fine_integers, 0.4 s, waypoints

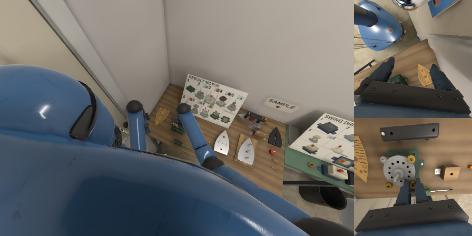R 413 138 105, -1 0 -100, 12 -99 0, 16. L 299 351 157, 1 0 -100, 61 79 0, 94. Base. Camera 88 26 903, 41 19 -89, 42 -91 0
41319,13794,10482,31349,1930,-84,1640,29860,35079,15695,10117,29675,2,9376,0,0,0

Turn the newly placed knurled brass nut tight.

41333,13908,10514,28738,-12864,-19,937,29799,35105,15648,9878,29762,2,9376,-6,13,2
